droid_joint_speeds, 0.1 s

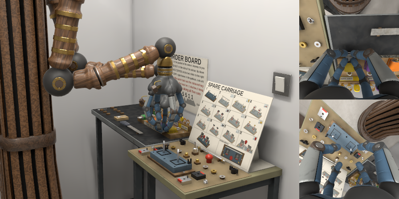R joints 13 -18 -1 130 0 -111 -97, 374 -305 184, 0 0 -100, 10 100 0, 78, tips 0 -49 179, 49 0 179, 0 48 179, -48 0 179. L joints -17 8 -16 85 2 -92 -14, 525 -25 49, 0 0 -100, -69 73 0, 20, tips 0 20 179, 19 0 179, 0 -19 179, -19 1 178. Torso joints 679. Base. Camera -354 -1538 598, 46 86 -23, 88 -47 0

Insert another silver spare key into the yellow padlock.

[0.00, 0.00, 0.00, 0.00, 0.00, 0.00, 0.00, 0.60, 0.000, 0.000, 0.000, 0.000, 0.000, 0.000, 0.000, 0.000, 0.000, 0.000, 0.000, 0.000, 0.00, 0.00, 0.00, 0.00, 0.00, 0.00, 0.00, 0.90, 0.000, 0.000, 0.000, 0.000, 0.000, 0.000, 0.000, 0.000, 0.000, 0.000, 0.000, 0.000, 0.000, 0.000, 0.000, 0.00]
